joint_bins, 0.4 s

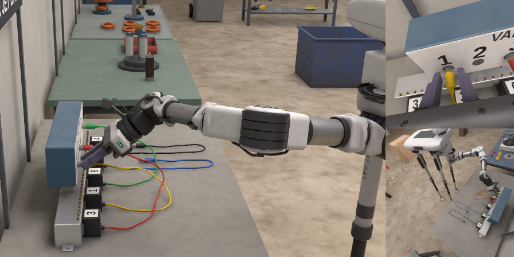R joints -15 103 99 96 131 63 -82, 865 -327 144, 77 -20 -61, -26 -97 0, 28. Torso joints 584. Base. Camera 1155 1042 760, -36 -86 -35, -93 38 3

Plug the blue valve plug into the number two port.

122 139 116 140 116 138 130 66 128 128 128 128
